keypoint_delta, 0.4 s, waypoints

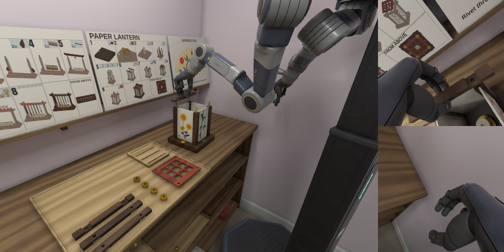R 458 280 948, 0 100 0, 3 0 100, 34, tips 15 23 125, 24 71 126, 6 71 125, -10 40 67, -21 39 60. L -17 250 930, 0 100 -1, 81 0 -58, 16, tips 15 -30 124, 24 -61 125, 6 -61 125, -10 -43 56, -22 -42 51. Base. Camera 498, 1 41 91, 100 -3 0

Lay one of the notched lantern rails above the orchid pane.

R500500499499499496499499505t500500500i500500500m500500500r500501499l500500500 L500504499487499511511499494t500491498i498505498m500505498r500501500l501500500 B500500500
